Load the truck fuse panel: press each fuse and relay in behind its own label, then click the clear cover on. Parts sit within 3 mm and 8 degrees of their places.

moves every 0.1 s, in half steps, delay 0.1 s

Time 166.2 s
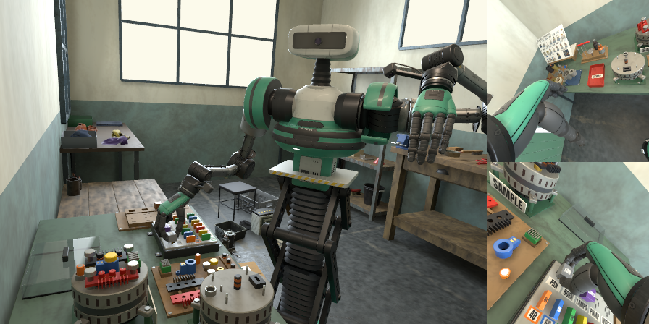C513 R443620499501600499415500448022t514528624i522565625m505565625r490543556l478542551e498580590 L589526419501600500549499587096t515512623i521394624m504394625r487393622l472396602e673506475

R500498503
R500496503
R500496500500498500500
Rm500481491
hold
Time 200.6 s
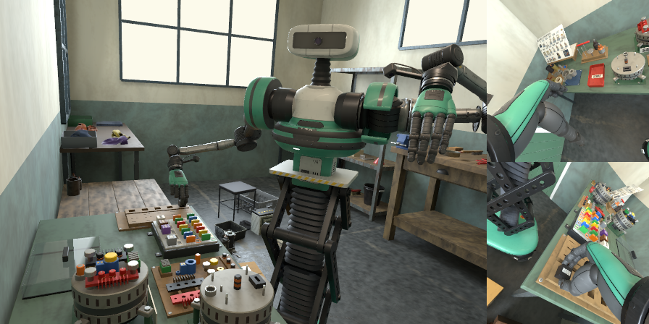C513 R436624594499600499541499409025t515526624i524565625m506565625r490540566l479539559e502556622 L589527419501600500549499587096t515512623i521394624m504394625r487393622l472396602e673506476

Rt505538483i498481493m499483492r500500497
R500496500t505538483i497480492m499482492r500500497l501501497
R500480500r500500497
R500462500r500500497l500500498
R503440497r500500497l500500498
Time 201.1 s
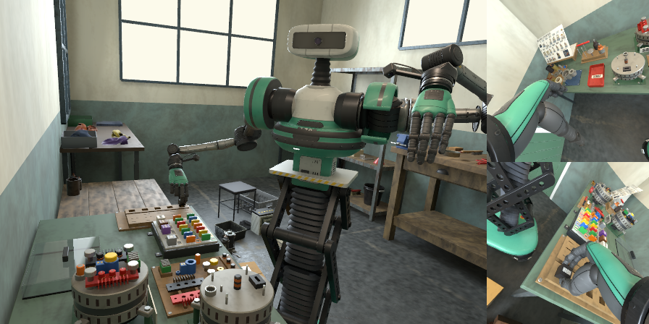C513 R436621594499600499541499409022t515528624i523565625m505565625r491540561l479540555e502556623 L589526419501600500549499587096t515512623i521394624m504394625r487393622l472396602e673506476

R503426492
R502440476499510499500r500501497l500501498
R501466460499524499500
R502486443500534500500
R504494431500536500500t504537483r499501499l500501499
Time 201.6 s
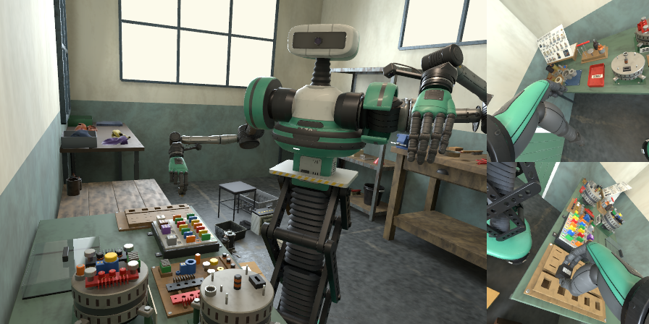C513 R436608588499600499531499405022t515528624i523565625m505565625r491541557l479541552e505554625 L589526419501600500549499587096t515512623i521394624m504394625r487393622l472396602e673506475

R504500425500538500500
R505500424499540501500
R505498424499540501500r500502499l500500499
R505498424499540501500
R504500425500540500500
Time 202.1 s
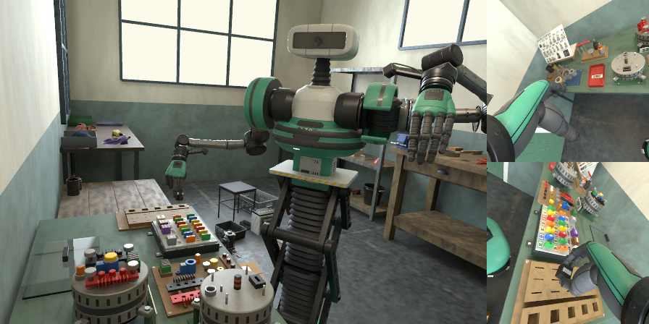C513 R437608569498600499496499400022t514528624i523565625m505565625r490542556l478542551e513560620 L589526419501600500549499587096t515512623i521394624m504394625r487393622l472396602e673506475

R504500425500540500500
R504500425499540501500
R504498425499540501500e507512488
R505498424500538500500e496508493
R507498425500538500500e489510491
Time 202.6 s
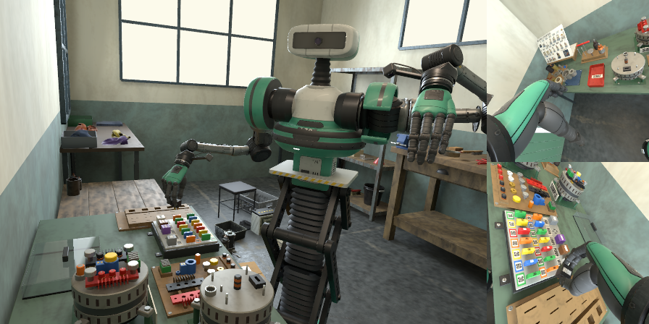C513 R438609549497600500461499408022t514528624i523565625m505565625r490543556l478542551e517565615 L589527419501600500549499587096t515512623i521394624m504394625r487393622l472396602e673506475

R505500427499540501500e489518480
R502500427499540501500e487526471
R504498425500540500500e484532460
R504498425500540500500e488542443
R502498427499540501500e484540441
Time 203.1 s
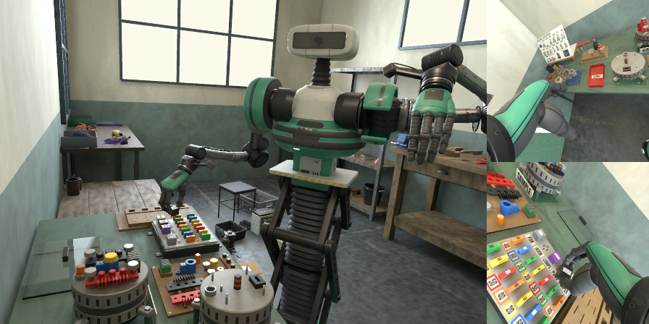C513 R439609530497600501431499427022t514528624i523565625m505565625r490543556l478542551e513571609 L589526419501600500549499587096t515512623i521394624m504394625r487393622l472396602e673506475

R502500429499540501500e481538439
R502498438500540500500e479530440
R502502446500536500500e479524446
R500510456500526500500e483516458
R501522466500514500500e484510474
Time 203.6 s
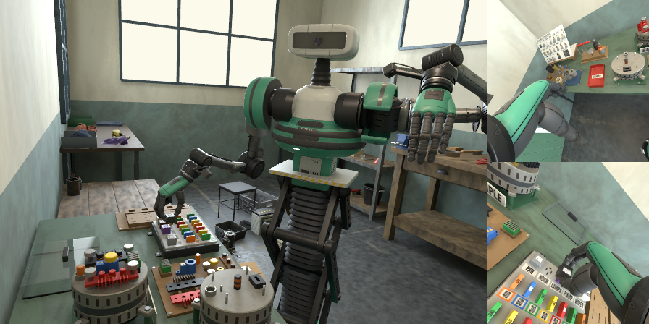C513 R439610513496600502411498454022t514528624i523565625m505565625r490543556l478542551e509580594 L589526419501600500549499587096t515512623i521394624m504394625r487393622l472396602e673506475

R502532479500506500500e489502491
R502538490e487498507
R500528497e490496510
Rt503537484e494498505
R500502500
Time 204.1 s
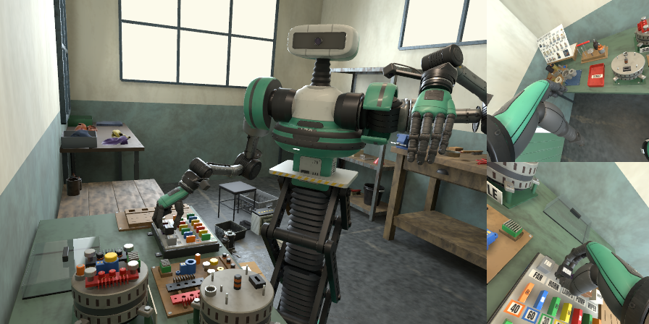C513 R439618509496600502409498458022t514528624i523565625m505565625r490543556l478542551e505581591 L589526419501600500549499587096t515512623i521394624m504394625r487393622l472396602e673506475

hold
R500500500
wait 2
R500500500500502500500
R500502500500504497500
R500506500500506497500
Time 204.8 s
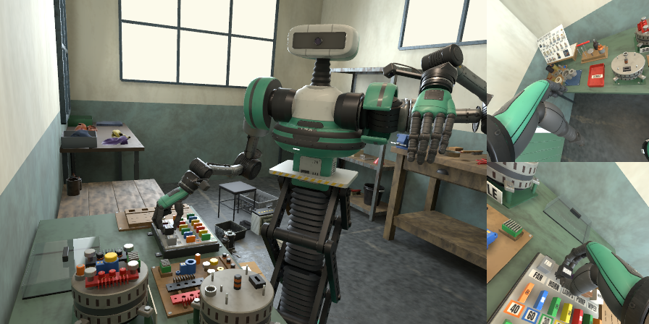C513 R439618509496600502409498459022t513528624i523564625m505565625r490543556l478542551e505581591 L589526419501600500549499587096t515512623i521394624m504394625r487393622l472396602e673506475

R500508500
R500508500
R500508500
R500510500
R500510500
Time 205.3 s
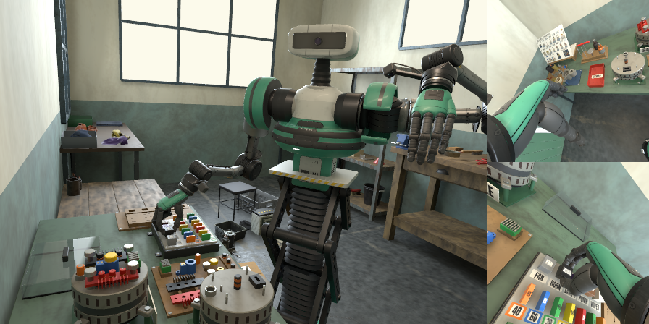C513 R439620509498600502408499461022t513528624i523564625m505565625r490543556l478542551e506581590 L589526419501600500549499587096t515512623i521394624m504394625r487393622l472396602e673506475

R500510500
hold
hold
R500514500t507543479i498477491m500479490
R500518500t510552467i497471486m499473485
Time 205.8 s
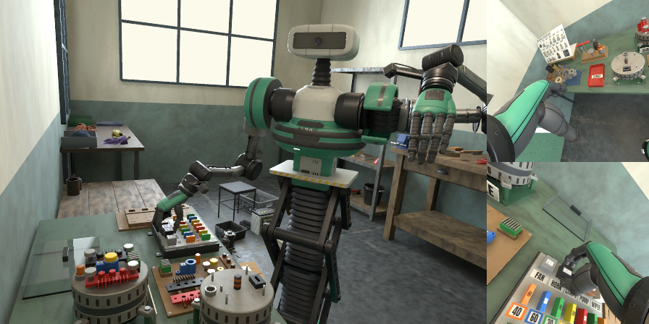C513 R439620509497600502408498461022t513528624i523564625m505565625r490543556l478542551e506581590 L589526419501600500549499587096t515512623i521394624m504394625r487393622l472396602e673506475

R500522500t510554465i496470486m499472485
R500526500
R500530500
R500534500t511553465m499472485
hold
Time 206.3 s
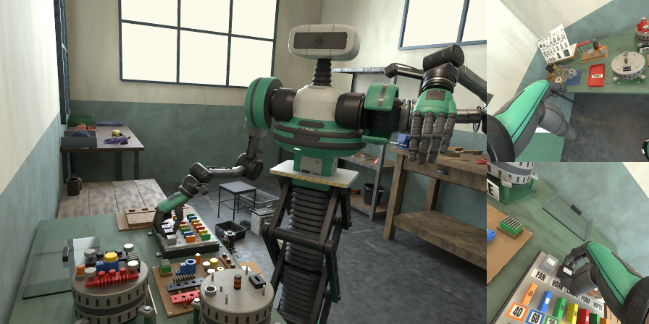C513 R439622509497600502408498461021t512529624i523564625m506565625r490543556l478542551e506581590 L590526419501600500549500587096t515512623i521394624m504394625r487393622l472396602e673506475

hold
hold
R500512500
R500502500t508544477i498476490m500478489
R500502500t502516495i499491497m500492497
Rt499500500i499500500m499500500
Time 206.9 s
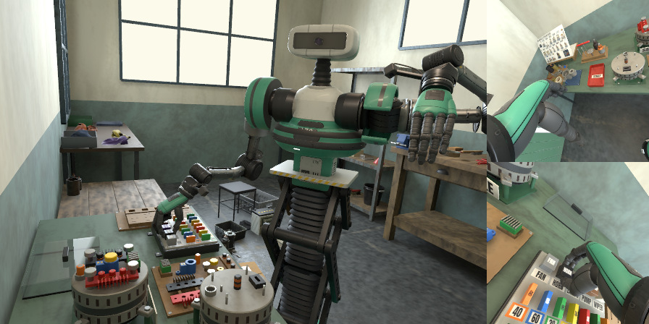C513 R439622509497600502408499461021t514528624i526563625m509564625r490543556l478542551e507581590 L589527419501600500549499587096t515512623i521394624m504394625r487393622l472396602e673506475

Rt498500500i497502500m497501500
Rt499499500i499502500m499502500
Rt500499500i499502500m499502500
Rt500494500i499505500m499505500r500499501l500499501
Rt502494500i500508500m500507500r500499502
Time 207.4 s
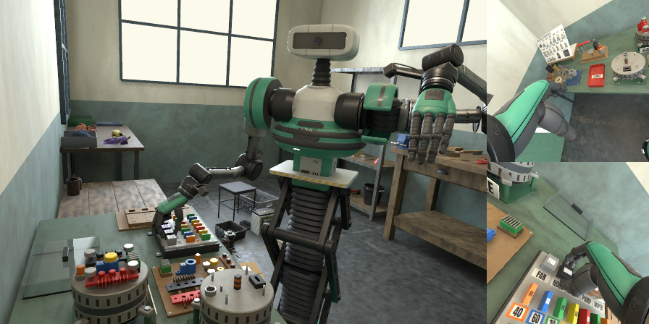C513 R439623509498600502408499461027t512525624i523567625m506568625r490543556l478542551e507581590 L589526419501600500549499587096t515512623i521394624m504394625r487393622l472396602e673506475

Rt502496500i501505500m501505500r500498506l501498505
Rt502500500i501501500m501501500r500499504l501499504
R500496500r500497504
R500482500r500498503l500500505
R496466498t501502500i500498500m500498500r500500505
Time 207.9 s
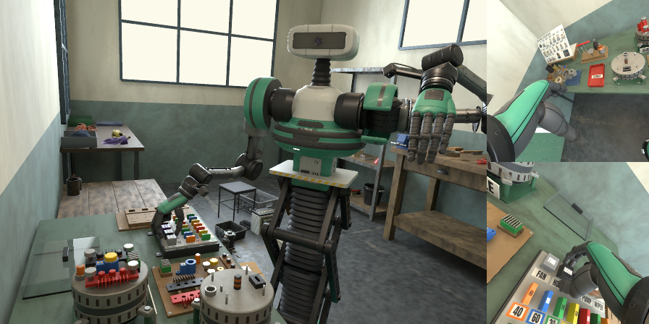C513 R440622509498600502408499461036t515521624i523572625m506572625r490540562l479540555e507581590 L589526419501600500549499587096t515512623i521394624m504394625r487393622l472396602e673506475

R481454488t500504500i500496500m500495500
R460454475i500496500
R433468458499498501500t500503500e438504451
R415488448t501504500i500498500e428500441
R407498442t502516496i499492498m500493497r500500498l501500498e429496433
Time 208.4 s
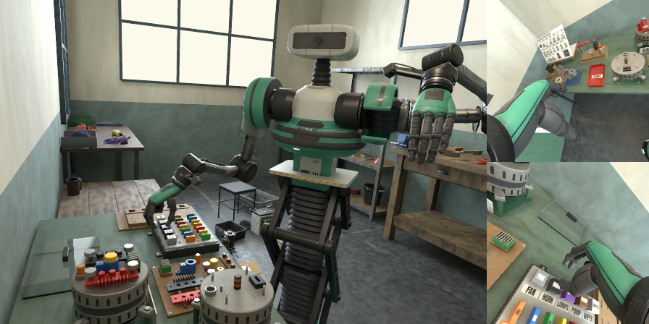C513 R432613504498600502408498461028t515525624i523568625m506568625r490540566l478540560e498582584 L589526419501600500549500587096t515512623i521394624m504394625r487393622l472396602e673506475

R406500440t500501500i500499500m500499500r499500500l501499500
R407498442500500503500i500502500m500501501
R407498442t499492502r500500501
R406498440497500503500
R406498440
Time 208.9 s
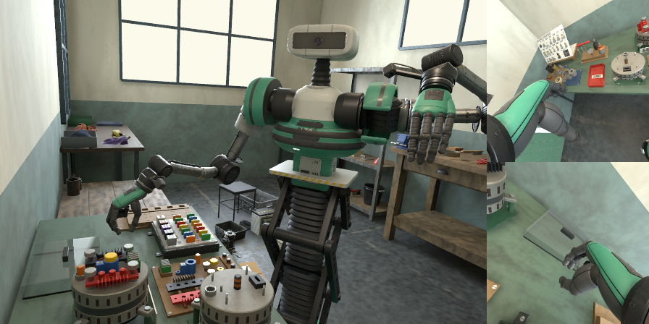C513 R407613489498600501408498460024t515528624i523567625m506567625r490540566l479539560e481579565 L589526419501600500549499587096t515512623i521394624m504394625r487393622l472396602e673506475

R406498440
R406498443498500504500
R410498445
R418500451
R442508464
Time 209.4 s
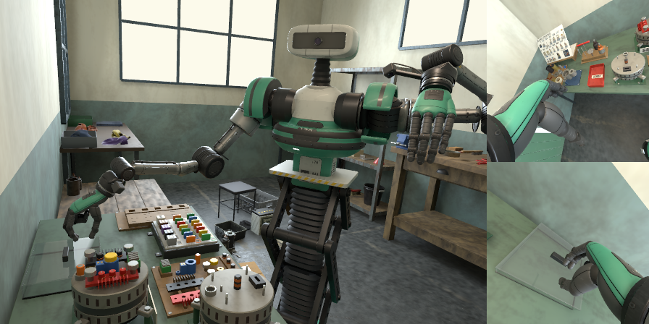C513 R383613474497600500408498460026t515526624i523568625m506567625r490540566l479539560e466566544 L589526419501600500549499587096t515512623i521394624m504394625r487393622l472396602e673506475

R465518480
R486518491
R496510498
hold
hold
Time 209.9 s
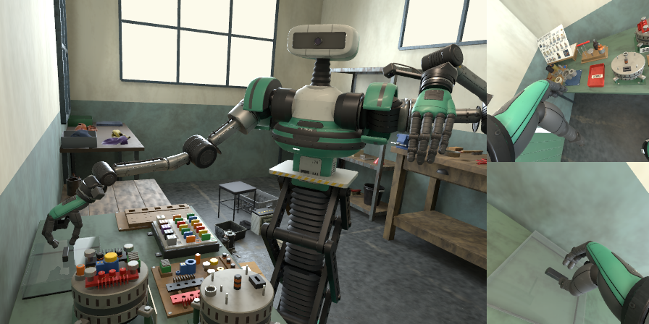C513 R375616468497600499408497460026t515526624i523568625m506567625r490540566l479539560e461556534 L589526419501600500549499587096t515512623i521394624m504394625r487393622l472396602e673506475

hold
hold
hold
R504510499
R507518499
R506524500501498499500
